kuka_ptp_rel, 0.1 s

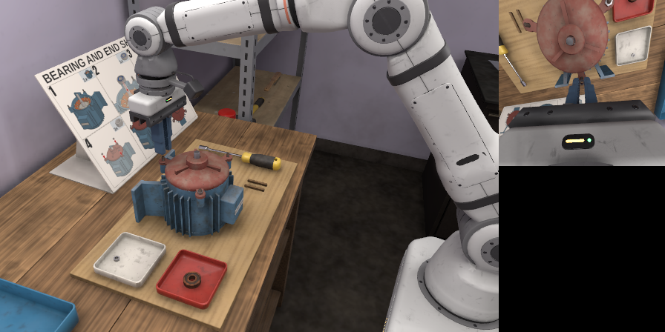R joints -9 34 74 0 73 -171, 668 99 175, -1 0 -100, 0 100 0, 9. Torso joints 395. Camera 227 622 602, 35 -74 -57, -89 -46 5

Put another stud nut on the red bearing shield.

PTP_REL {A1 -0.05, A2 0.21, A3 0.26, A4 -0.01, A5 -0.48, A6 0.05}
GRIP(0.1)
